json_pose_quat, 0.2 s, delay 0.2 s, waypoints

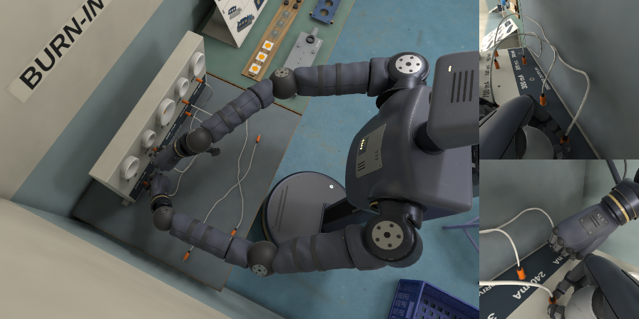R 727 71 147, 72 -40 -56, 18 90 -40, 0, tips 14 35 124, 17 55 126, 7 45 63, -10 43 56, -22 42 51. L 746 170 56, 79 -8 -61, 20 97 14, 0, tips 15 -37 124, 16 -57 126, 7 -45 63, -10 -43 56, -22 -42 51. Base. Camera 429 367 1105, 2 -34 -94, -97 -24 6
{"right": {"position": [0.727, 0.071, 0.147], "rotation": [0.409, -0.002, 0.884, -0.224], "gripper": 0.000, "thumb": [0.014, 0.035, 0.124], "index": [0.017, 0.055, 0.126], "middle": [0.007, 0.045, 0.063], "ring": [-0.010, 0.043, 0.056], "little": [-0.022, 0.042, 0.051]}, "left": {"position": [0.746, 0.170, 0.056], "rotation": [0.441, 0.122, 0.889, 0.016], "gripper": 0.000, "thumb": [0.015, -0.037, 0.124], "index": [0.016, -0.057, 0.126], "middle": [0.007, -0.045, 0.063], "ring": [-0.010, -0.043, 0.056], "little": [-0.022, -0.042, 0.051]}, "base": [0.000, 0.000, 0.000]}

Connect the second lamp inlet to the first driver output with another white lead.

{"right": {"position": [0.727, 0.071, 0.145], "rotation": [0.409, -0.002, 0.884, -0.225], "gripper": 0.005, "thumb": [0.014, 0.031, 0.125], "index": [0.016, 0.059, 0.126], "ring": [-0.011, 0.043, 0.056]}, "left": {"position": [0.746, 0.170, 0.054], "rotation": [0.443, 0.119, 0.888, 0.015], "gripper": 0.003, "thumb": [0.015, -0.033, 0.124], "index": [0.016, -0.061, 0.126], "little": [-0.021, -0.042, 0.052]}}
